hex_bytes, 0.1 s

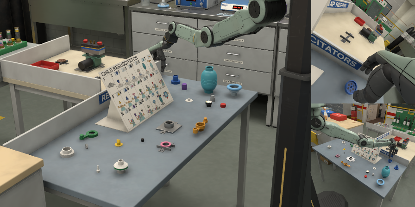R -15 875 2574, 0 100 0, -81 0 59, 64, tips 19 14 149, 30 97 150, 8 98 150, -14 48 80. Base. Camera 994, -1 39 92, 100 2 0

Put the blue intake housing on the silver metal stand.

7FF80187E80080080070F800800800800800800800800800800800800800800800
